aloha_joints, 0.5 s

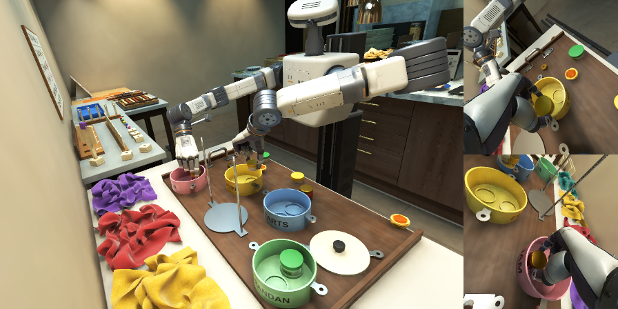R joints 79 8 -76 58 96 -64 -38, 630 80 53, 0 0 -100, 13 99 0, 21, tips 15 21 124, 15 72 126, 6 44 68, -10 41 61, -22 40 55. L joints -51 118 45 109 135 -52 -56, 471 236 120, -1 1 -100, -17 99 1, 25, tips 15 -19 124, 15 -73 125, 6 -43 68, -10 -41 60, -22 -40 54. Torso joints 591. Base. Camera 768 867 488, -31 -85 -43, -92 38 -10
[-0.891, 2.061, 0.788, 1.900, 2.350, -0.903, -0.981, 0.26, 0.015, -0.019, 0.124, 0.015, -0.073, 0.125, 0.006, -0.043, 0.068, -0.010, -0.041, 0.060, -0.022, -0.040, 0.054, 1.374, 0.137, -1.332, 1.018, 1.673, -1.114, -0.669, 0.22, 0.015, 0.021, 0.124, 0.015, 0.072, 0.126, 0.006, 0.044, 0.068, -0.010, 0.041, 0.061, -0.022, 0.040, 0.055, 0.591, 0.000, 0.000, 0.000]

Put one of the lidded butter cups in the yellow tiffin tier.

[-1.044, 2.248, 0.847, 1.757, 2.420, -0.799, -1.020, 0.10, 0.016, -0.024, 0.123, 0.016, -0.067, 0.125, 0.006, -0.043, 0.068, -0.010, -0.041, 0.060, -0.021, -0.040, 0.055, 1.374, 0.138, -1.331, 1.020, 1.673, -1.114, -0.667, 0.07, 0.016, 0.027, 0.124, 0.016, 0.066, 0.125, 0.006, 0.044, 0.068, -0.010, 0.041, 0.061, -0.021, 0.040, 0.055, 0.591, 0.000, 0.000, 0.000]
